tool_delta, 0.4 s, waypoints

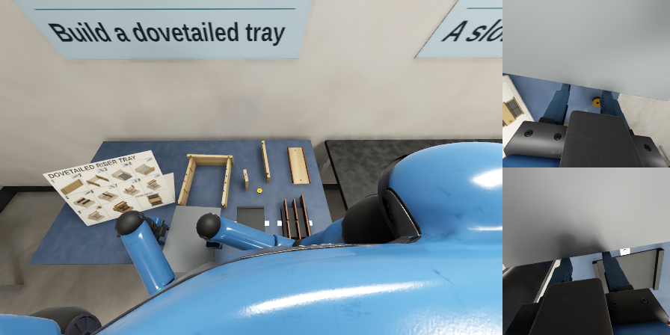R -133 761 125, 0 100 -1, 5 1 100, 50. L -373 758 137, 2 100 0, -5 0 -100, 50. Base. Camera 855, 0 84 54, 100 0 0

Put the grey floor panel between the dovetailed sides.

R506506528500503500499 L505497531500502499499 B500500500
